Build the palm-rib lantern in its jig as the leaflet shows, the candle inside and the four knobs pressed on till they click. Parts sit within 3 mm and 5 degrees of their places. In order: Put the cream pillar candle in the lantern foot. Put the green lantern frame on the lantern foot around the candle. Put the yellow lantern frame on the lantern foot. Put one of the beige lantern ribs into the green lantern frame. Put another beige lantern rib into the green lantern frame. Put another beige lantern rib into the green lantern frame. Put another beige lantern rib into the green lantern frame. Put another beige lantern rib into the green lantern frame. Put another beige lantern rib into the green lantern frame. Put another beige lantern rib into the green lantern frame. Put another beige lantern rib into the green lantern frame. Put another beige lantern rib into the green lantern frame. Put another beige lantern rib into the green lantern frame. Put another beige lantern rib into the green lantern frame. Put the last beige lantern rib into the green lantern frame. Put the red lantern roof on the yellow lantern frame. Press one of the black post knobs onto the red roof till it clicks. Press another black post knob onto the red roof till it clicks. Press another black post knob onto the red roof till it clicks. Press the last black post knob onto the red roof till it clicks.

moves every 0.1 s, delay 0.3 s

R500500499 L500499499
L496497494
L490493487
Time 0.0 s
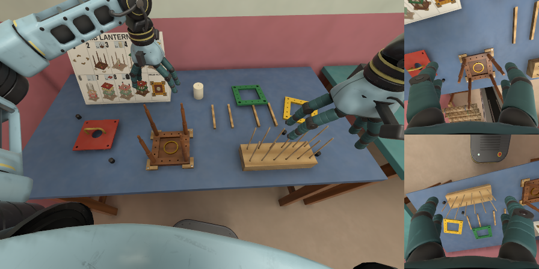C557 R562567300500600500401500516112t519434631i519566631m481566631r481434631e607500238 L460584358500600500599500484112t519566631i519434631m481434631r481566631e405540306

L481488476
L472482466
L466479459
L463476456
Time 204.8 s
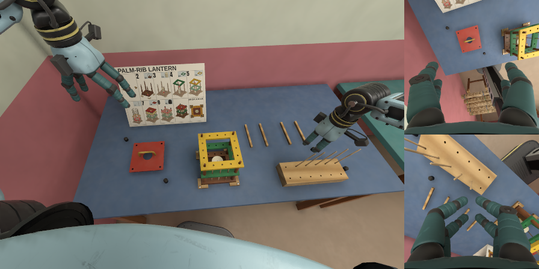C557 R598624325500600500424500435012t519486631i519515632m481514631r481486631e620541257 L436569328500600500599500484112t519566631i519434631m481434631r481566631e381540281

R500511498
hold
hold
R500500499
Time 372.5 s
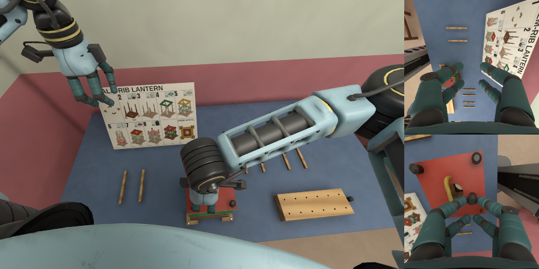C557 R497615277501600500498500400015t519485632i519516631m481510629r481491629e569544296 L436569328500600500490500599028t519522631i519478631m481478631r481521631e383545283

R488505494
R496502497500499501500
hold
hold
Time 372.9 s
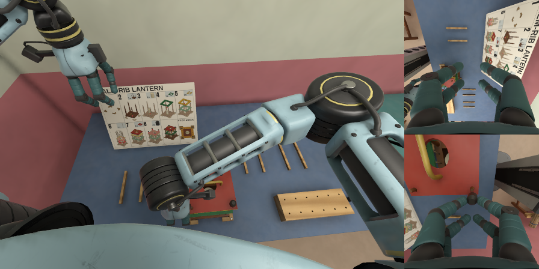C557 R483620271501600500510500400015t519485632i519516631m481510629r481491629e552548297 L436569328500600500490500599028t519522631i519478631m481478631r481521631e383545283

hold
hold
R501499499
hold
hold
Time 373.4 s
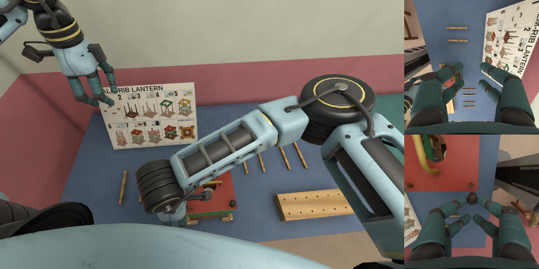C557 R481620271500600500510500401015t519485632i519516631m481510629r481491629e551549297 L436569328500600500490500599028t519522631i519478631m481478631r481521631e383545283

hold
hold
R502500498
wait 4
R506502500t500505498i500493498m500498500r500502500
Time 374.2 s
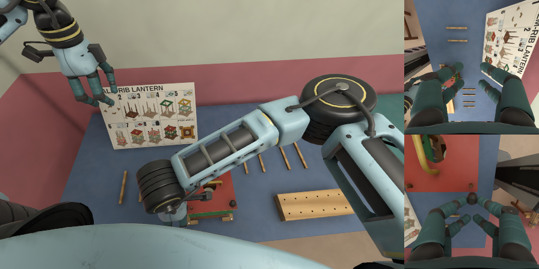C557 R482620270500600500510500401015t519485632i519516631m481510629r481491629e551549297 L436569328500600500490500599028t519522631i519478631m481478631r481521631e383545283

R512504501t500506498
R514505501
R512505501t500505498
Rt500504498i500493498r500499500
R504502500i500494498m500501500r500498500
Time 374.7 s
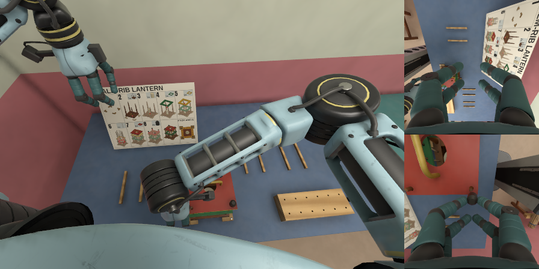C557 R484621271500600500510500401014t519486631i519517631m481508629r481492629e553549297 L436569328500600500490500599028t519522631i519478631m481478631r481521631e383545283

R502502499t500503499i500495498m500502500
R501504499i500493498m500501500r500499500
R501504499t500505498i500490497m500497499r500503499
R501504499t500507498i500488496m500495498r500506498
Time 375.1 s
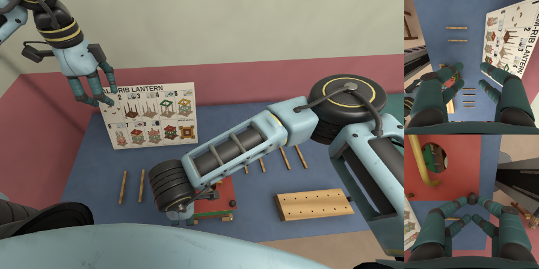C557 R486622271500600500510500401014t519486631i519517631m481508629r481492629e555549297 L436569328500600500490500599028t519522631i519478631m481478631r481521631e383545283

Rt500508497m500494498
Rm500497498
Rt500507497i500490496m500498499r500502499
Rt500506498i500491497m500499500r500501500
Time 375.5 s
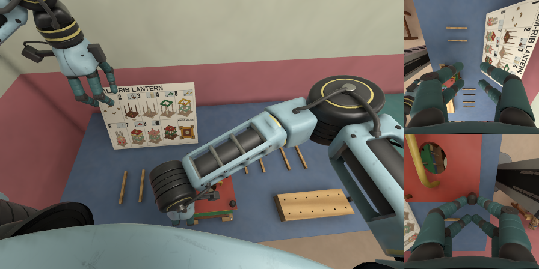C557 R486624271500600500510500401014t519486631i519516631m481507629r481493629e555549297 L436569328500600500490500599028t519522631i519478631m481478631r481521631e383545283

hold
Rr500501499
R501501498
R501502498r500501499
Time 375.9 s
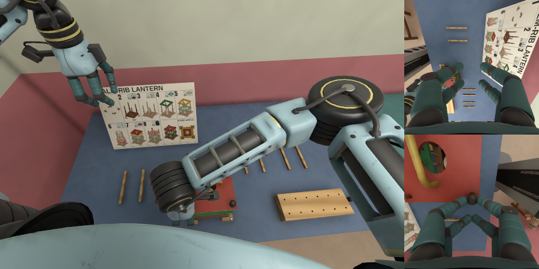C557 R486624271500600500510500401014t519486631i519516631m481507629r481493629e555550297 L436569328500600500490500599028t519522631i519478631m481478631r481521631e383545283

R501504498t500505498i500492497m500499499
R501506499
R501508499r500501500
R501509499t500506498i500491496m500498499r500502499
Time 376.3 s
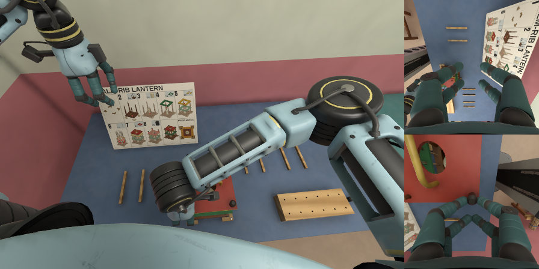C557 R486624271500600500510500401014t519486631i519516631m481507629r481493628e555550297 L436569328500600500490500599028t519522631i519478631m481478631r481521631e383545283

R501510498t500508497i500488495m500496498r500504498
Rt500509497i500486495m500493497r500507497
R501503498t500509497i500485494m500492496r500508496
R501498498t500511497i500482493m500490496r500510496
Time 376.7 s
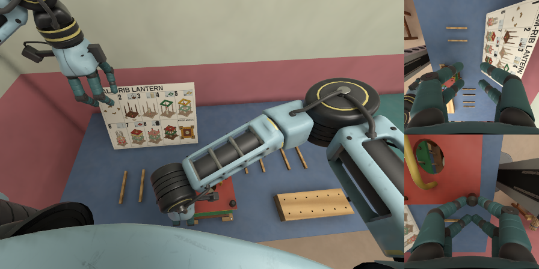C557 R486627272500600500510500401013t519487630i519515630m481507628r481493628e555551297 L436569328500600500490500599028t519522631i519478631m481478631r481521631e383545283

R501495498t500511496m500490495r500510495
R501493498
R501493499t500510496i500484493m500492496r500508496
Rt500509497i500486495m500494497r500506497
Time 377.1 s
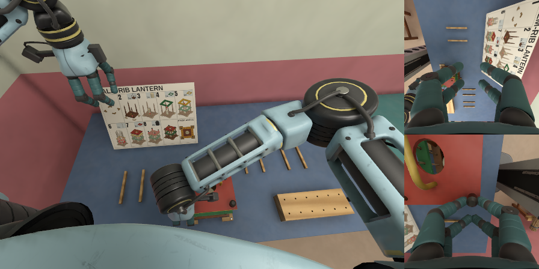C557 R486626271501600500510500401012t519487631i519515630m481506628r481494628e554551297 L436569328500600500490500599028t519522631i519478631m481478631r481521631e383545283

Rt500508497i500487495m500495498r500505498
Ri500488495m500496498r500504498
Rt500507498i500489496m500497499r500503499
hold
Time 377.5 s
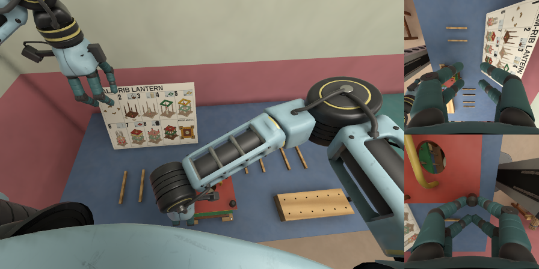C557 R486625271500600500510500401012t519487631i519515630m481506628r481494628e555550297 L436569328500600500490500599028t519522631i519478631m481478631r481521631e383545283

Rt500505498i500492497m500498499r500502499
Rt500502499i500497499m500499499r500501499
Rt500499500i500501500m500501500r500499500
Rt500497500i500503500m500503500r500497500
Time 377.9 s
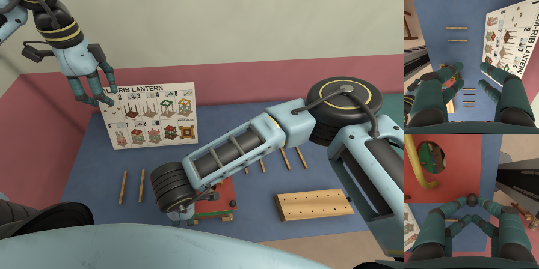C557 R486625271500600500510500401013t519486631i519515630m481507629r481494628e555550297 L436569328500600500490500599028t519522631i519478631m481478631r481521631e383545283

Rt500495500i500505500m500505500r500495500
Rt500492500i500508500m500511502r500489502
Rt500494500i500505500m500511502r500489502
Rt500497500i500502500m500509502r500490502
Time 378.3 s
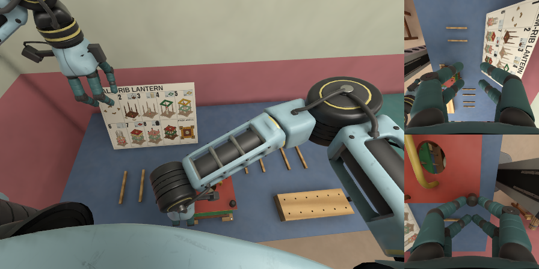C557 R486625271500600500510500401017t519484631i519518631m481509629r481492628e555550297 L436569328500600500490500599028t519522631i519478631m481478631r481521631e383545283

Rm500506501
Rr500496501
hold
hold
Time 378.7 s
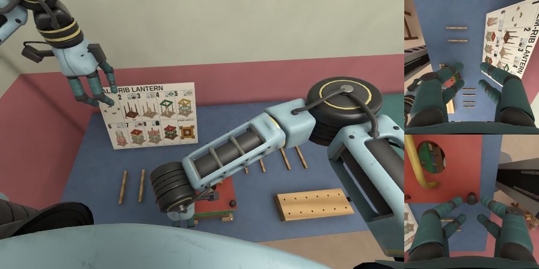C557 R486625271500600500510500401029t519478631i519523631m481519630r481481630e555550297 L436569328500600500490500599028t519522631i519478631m481478631r481521631e383545283

hold
hold
hold
R502501498
R502502498
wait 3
Rt500505500i500495500m500496500r500505500
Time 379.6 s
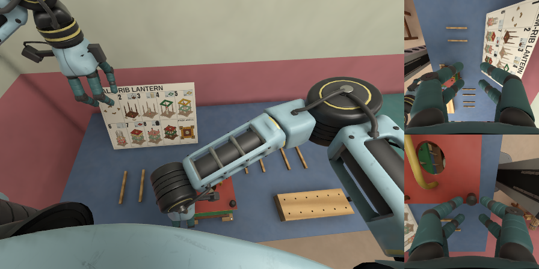C557 R486625271500600500510500401028t519478631i519522631m481521631r481479631e555550297 L436569328500600500490500599028t519522631i519478631m481478631r481521631e383545283

Ri500491500
Rt500505500i500496500r500505500
Rt500505500i500496500m500496500r500505500
Rt500505500i500496500m500496500r500504500
Rt500501500i500501500m500496500
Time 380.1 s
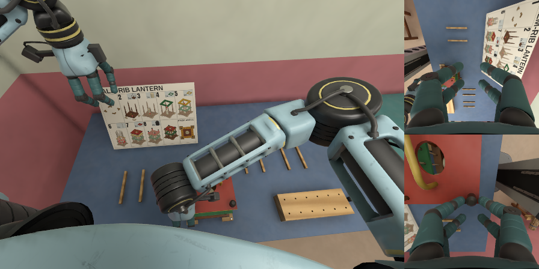C557 R486625271500600500510500401019t519482631i519518631m481519631r481482631e555550297 L436569328500600500490500599028t519522631i519478631m481478631r481521631e383545283

Rt500502499i500496499m500498499r500503499
Rt500506497i500490496m500493497r500509496
Rt500511496i500484494m500488495r500514494
Ri500484493m500488495r500513494
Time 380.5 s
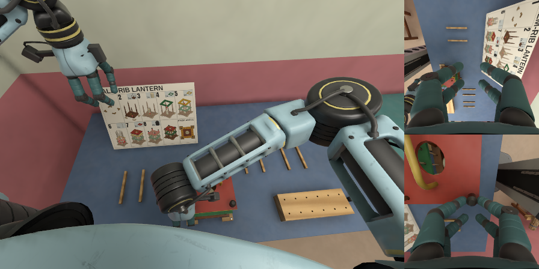C557 R486625271500600500510500401017t519484632i519517631m481514631r481486631e555550297 L436569328500600500490500599028t519522631i519478631m481478631r481521631e383545283

Rt500511496i500484493m500491496r500509496
Ri500483493
hold
hold
R501499499t500512495i500482492m500492496r500508496
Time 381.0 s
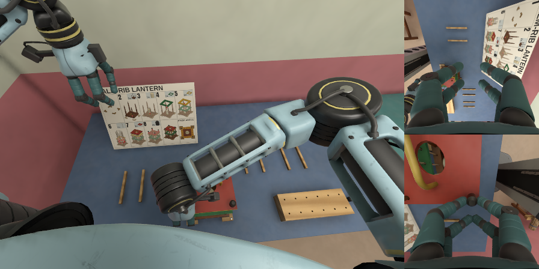C557 R486625271500600500510500401013t519486631i519515631m481507628r481495627e555550297 L436569328500600500490500599028t519522631i519478631m481478631r481521631e383545283

Rm500491496
R501501499i500481492
R501504499r500509496
R501508499i500480492m500491496
R501510499
hold
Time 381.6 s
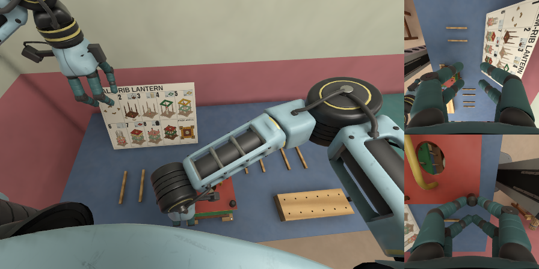C557 R486625271500600500510500401013t519486630i519515631m481507627r481495627e555550297 L436569328500600500490500599028t519522631i519478631m481478631r481521631e383545283

Ri500482492
R501501498
R501496498t500512496i500479490m500489494r500511494
R501494498m500488494
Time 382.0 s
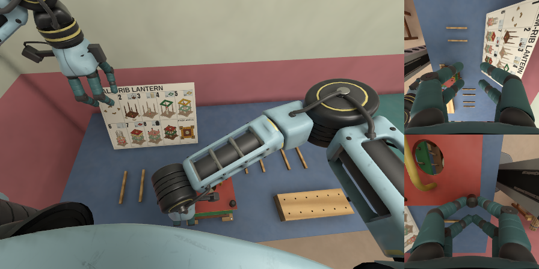C557 R486627272500600500510500401011t519487630i519515630m481507628r481495628e555551297 L436569328500600500490500599028t519522631i519478631m481478631r481521631e383545283

R501493499
R501494499i500480491m500489495
Rt500512495i500481491m500490495r500509495
Rt500511496i500482492m500491496
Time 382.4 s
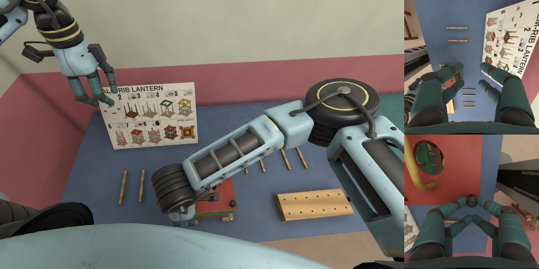C557 R486626271500600500510500401012t519486630i519514630m481507628r481496627e555551297 L436569328500600500490500599028t519522631i519478631m481478631r481521631e383545283

Rm500492496r500508496
Rt500510496i500483492
Rr500507496
Rt500505498i500491497m500496498r500504498
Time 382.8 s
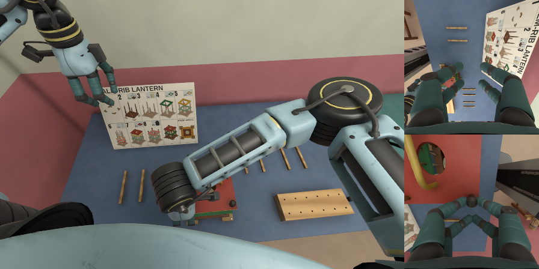C557 R486625271500600500510500401012t519487630i519515630m481507628r481496627e555550297 L436569328500600500490500599028t519522631i519478631m481478631r481521631e383545283

Rt500501500i500500501m500499500r500501500
Rt500498500i500502500m500502500r500498500
Rt500496500i500504500m500504500r500496500
Rt500493500i500506499m500509501r500489501
Rt500493500i500507500m500510502r500488502
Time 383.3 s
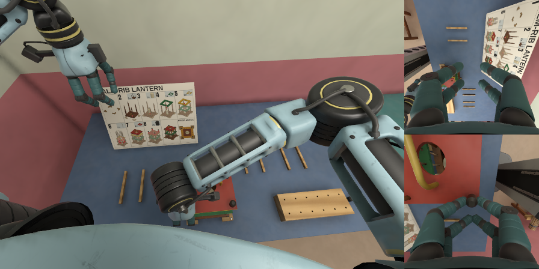C557 R486625271500600500510500401013t519486630i519515631m481508628r481495628e555550297 L436569328500600500490500599028t519522631i519478631m481478631r481521631e383545283

Rt500496500i500503500m500509502r500488502
Rm500507502r500492502
hold
Rm500503501r500497501
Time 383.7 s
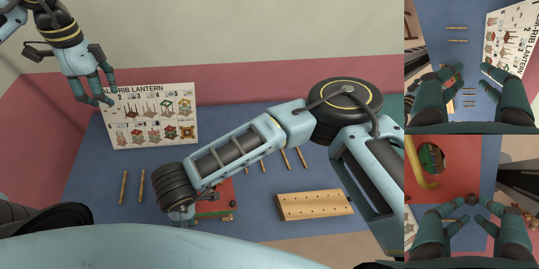C557 R486625271500600500510500401025t519480631i519521631m481514629r481487629e555550297 L436569328500600500490500599028t519522631i519478631m481478631r481521631e383545283

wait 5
R501501498
hold
hold
R501501499
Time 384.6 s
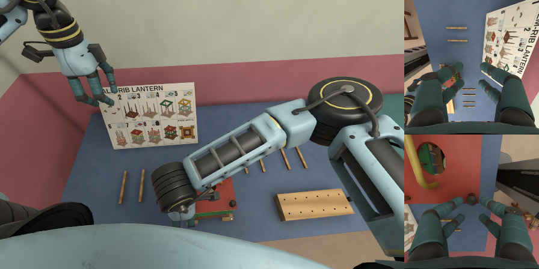C557 R486625271500600500510500401027t519478631i519522631m481521631r481479631e555550297 L436569328500600500490500599028t519522631i519478631m481478631r481521631e383545283

hold
Rt500505500i500496500m500495500r500504500
Rt500509500
Rt500504500i500496500r500504500
Rt500504500i500496500m500495500r500504500
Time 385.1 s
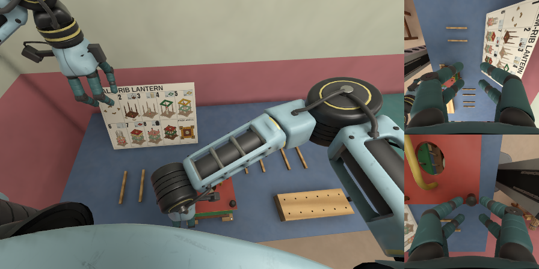C557 R486625271500600500510500401027t519478631i519522631m481521631r481479631e555550297 L436569328500600500490500599028t519522631i519478631m481478631r481521631e383545283

Rt500499500i500496500m500496500r500504500
Ri500496500r500504500
Rt500502499i500496499m500497499r500503499
Rt500508498i500491497m500492497r500508497
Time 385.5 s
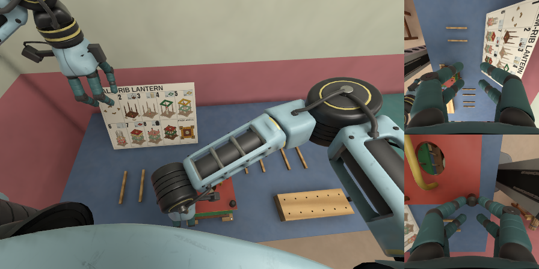C557 R486625271500600500510500401018t519484631i519518631m481517631r481483631e555550297 L436569328500600500490500599028t519522631i519478631m481478631r481521631e383545283

Rt500512496i500486494m500486494r500513494
hold
Rt500511496i500484493m500490496r500509496
Rm500493497
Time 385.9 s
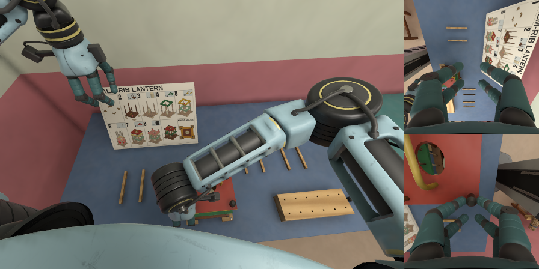C557 R486625271500600500510500401015t519484631i519516631m481512630r481487630e555550297 L436569328500600500490500599028t519522631i519478631m481478631r481521631e383545283

Ri500484493
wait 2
R500498499t500512496i500481492m500491496r500509496
Rt500512495m500491495
R500500499
R501504498
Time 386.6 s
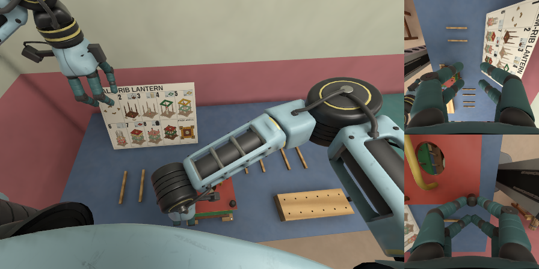C557 R486625271500600500510500401013t519486630i519515631m481505628r481493627e555550297 L436569328500600500490500599028t519522631i519478631m481478631r481521631e383545283

R501509498
R501512498
hold
hold
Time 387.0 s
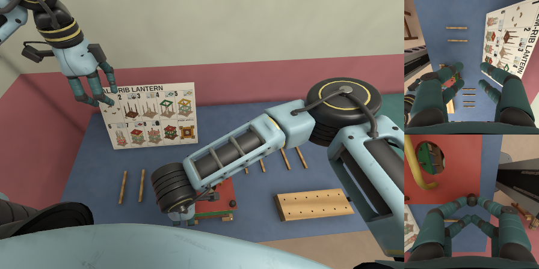C557 R486626271500600500510500401013t519486630i519515631m481505627r481493627e555550297 L436569328500600500490500599028t519522631i519478631m481478631r481521631e383545283

R501501498t500513495i500479490m500489494r500512494
R501496499t500514495i500477489m500486493r500514493
R501493499499500501500t500515494i500476488m500485492r500515492
R501492499i500477489m500486492
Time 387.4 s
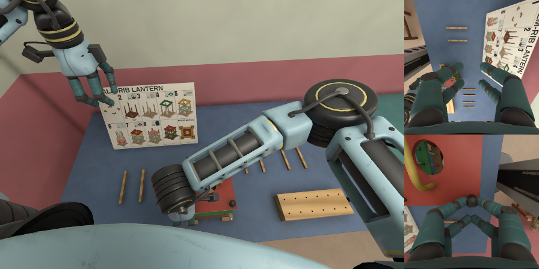C557 R486627271501600500510500401011t519487629i519514630m481505627r481493627e554551297 L436569328500600500490500599028t519522631i519478631m481478631r481521631e383545283

Rt500515494m500487493r500513494
Rt500514494i500479490m500488493r500512494
Ri500480491m500489494
Rt500513495i500481492m500490495r500510495
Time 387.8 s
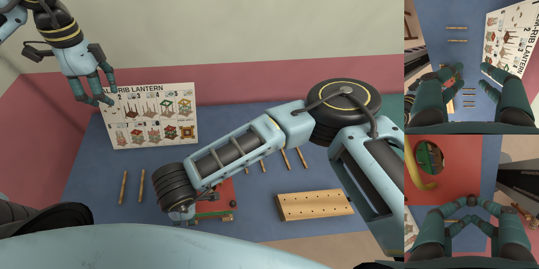C557 R486625271500600500510500401012t519486630i519514630m481505628r481494627e555551297 L436569328500600500490500599028t519522631i519478631m481478631r481521631e383545283

Ri500482492m500491495
Rt500512495r500509495
R500498498i500484493m500492496r500508496
R500500498t500511495m500493496
Rt500506498i500492497m500496498r500504498
R500500498t500500501i500499500m500499500r500501500
Rt500498500i500502500m500502500r500498500
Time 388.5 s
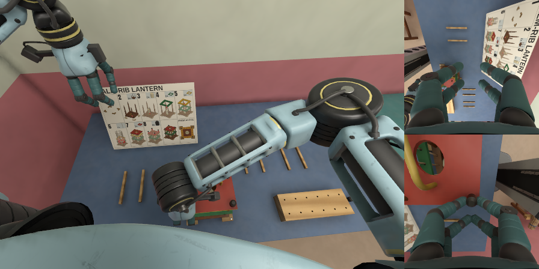C557 R486625271499600499510499401012t519486630i519514631m481505628r481494628e556551297 L436569328500600500490500599028t519522631i519478631m481478631r481521631e383545283

Rt500496500i500504500m500504500r500496500
Rt500493499i500506499m500510501r500491501
Rt500493500i500506499m500512502r500489502
Rt500496500i500503499m500511502r500490502
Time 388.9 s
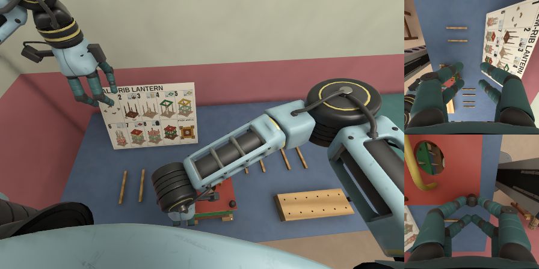C557 R486626271500600499511499401016t519485631i519517632m481506628r481493628e555551297 L436569328500600500490500599028t519522631i519478631m481478631r481521631e383545283

Ri500501500m500508502r500493502
Rr500495501
Rm500503501r500497501
hold
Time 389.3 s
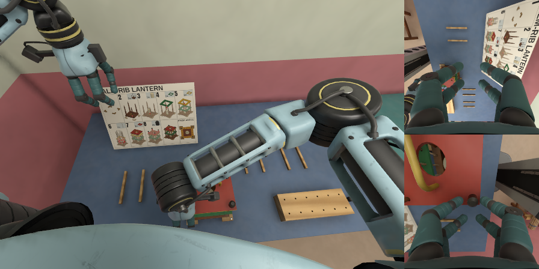C557 R486625271500600499510499401028t519478631i519522631m481517630r481483629e555551297 L436569328500600500490500599028t519522631i519478631m481478631r481521631e383545283

hold
R503490499500501500500
R507480501500502500500
R516468505500506500500
R527464509500511500500
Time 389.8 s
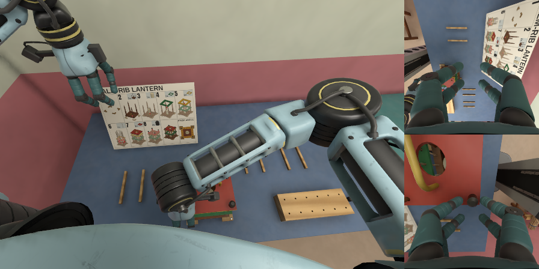C557 R486625271500600499510499401028t519478631i519522631m481521631r481479631e555551297 L436569328500600500490500599028t519522631i519478631m481478631r481521631e383545283

R541469514500517500500
R551478518500521500500
R557488521500523499500
R559495521500524499500
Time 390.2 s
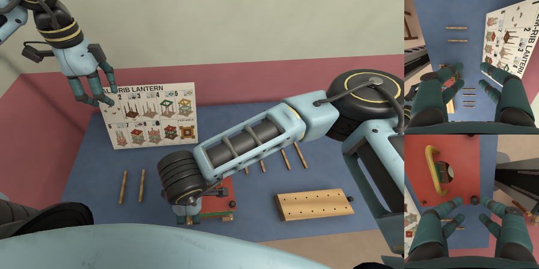C557 R492616273499600499503500400028t519478631i519522631m481522631r481478631e561547297 L436569328500600500490500599028t519522631i519478631m481478631r481521631e383545283

R559499521500524499500e561493474
R559501520500524499500
R559504519500525499500
R559507518500525499500
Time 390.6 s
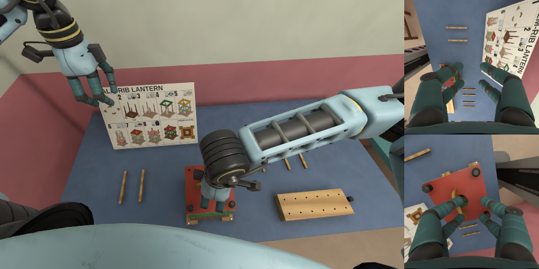C557 R509612281499600500477499403028t519478631i519522631m481522631r481478631e581543293 L436569328500600500490500599028t519522631i519478631m481478631r481521631e383545283

R559512517500525499500
R559515517500524499500
R559518516500524499500
R559519514500524499500
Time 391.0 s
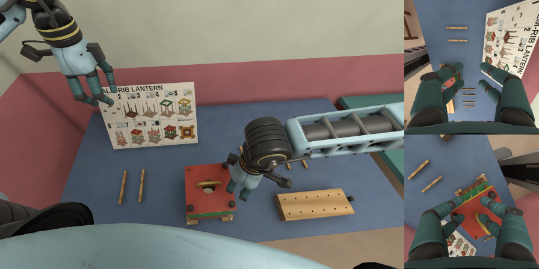C557 R528613288499600500451499413028t519478631i519522631m481522631r481478631e601542282 L436569328500600500490500599028t519522631i519478631m481478631r481521631e383545283

R558520513500525499500
R558520511500525499500e524507457
R558520510500525499500e520506459
R558520509500525499500e516505461
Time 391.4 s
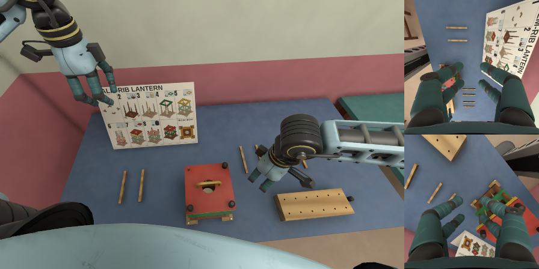C557 R546618293499600499430499429028t519478631i519522631m481522631r481478631e614545268 L436569328500600500490500599028t519522631i519478631m481478631r481521631e382545283

R557520507500525499500e513505464
R557519506500524499500
R556519505500524499500
R556519504500524499500
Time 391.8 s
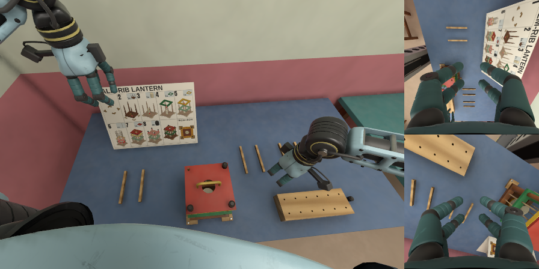C557 R565625297499600499413499451028t519478631i519522631m481522631r481478631e622547253 L436569328500600500490500599028t519522631i519478631m481478631r481521631e382545283

R555519502500524499500
R555519500501524499500
R554519499501524499500
R554519498500525499500
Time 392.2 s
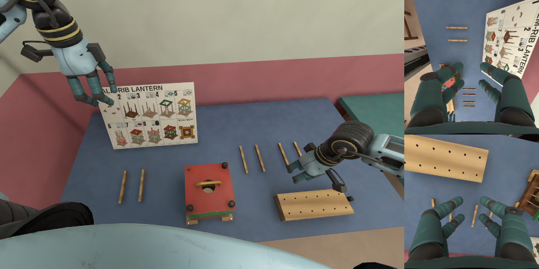C557 R583631300499600499403499477028t519478631i519522631m481522631r481478631e625549243 L436569328500600500490500599028t519522631i519478631m481478631r481521631e382545283

R554518496500525499500
R554518495500524499500
R553518494500524499500
R553519493500524499500
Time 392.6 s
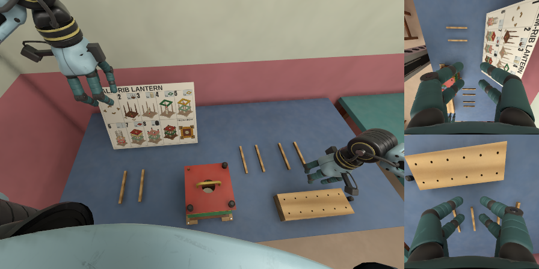C557 R601638300499600499400499505028t519478631i519522631m481522631r481478631e626550236 L436569328500600500490500599028t519522631i519478631m481478631r481521631e382545283

R553519492500524499500
R553518492501524499500
R552518491500524499500
R552518490500524499500
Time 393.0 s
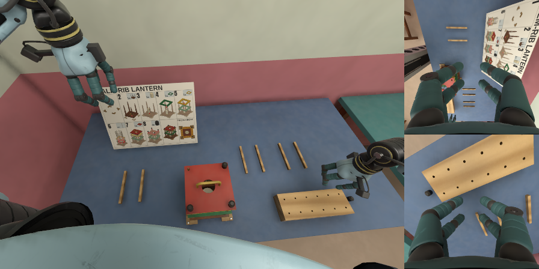C557 R619644298499600499405499532028t519478631i519522631m481522631r481478631e626551232 L436569328500600500490500599028t519522631i519478631m481478631r481521631e382545283

R552518489500524499500
R552518489500524498500e499505514
R549519489501523498500e498506517
R545520490501521498500
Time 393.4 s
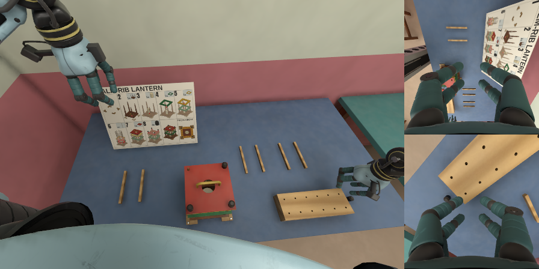C557 R636651296499600499417499556028t519478631i519522631m481522631r481478631e626553233 L436569328500600500490500599028t519522631i519478631m481478631r481521631e382545283

R536518492501517499500
R526515493500512499500
R514509496500507499500
R506504497
